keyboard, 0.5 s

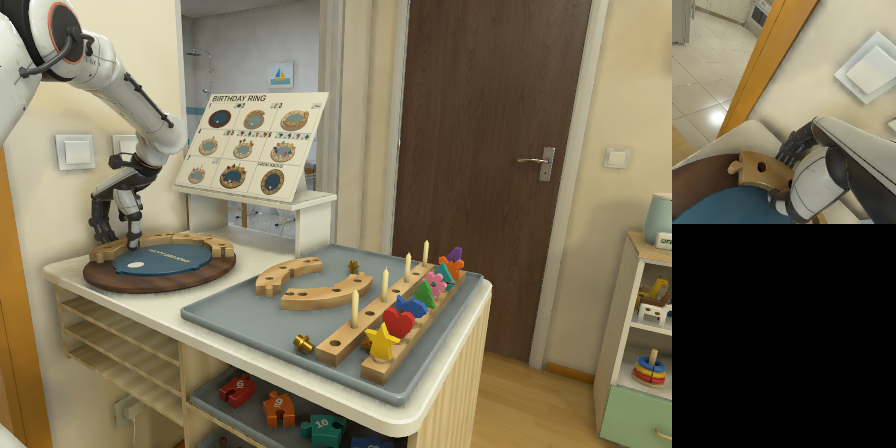R -508 279 894, 1 100 2, -94 0 34, 44, tips 21 34 177, 34 99 178, 9 100 178, -14 61 80, -31 59 72. Base. Camera 326, 1 24 97, 100 -4 0

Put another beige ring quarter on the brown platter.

> z12 thumb 0 -14 2 index 0 10 1 middle 0 10 1 ring 0 -1 4 little -1 -1 1
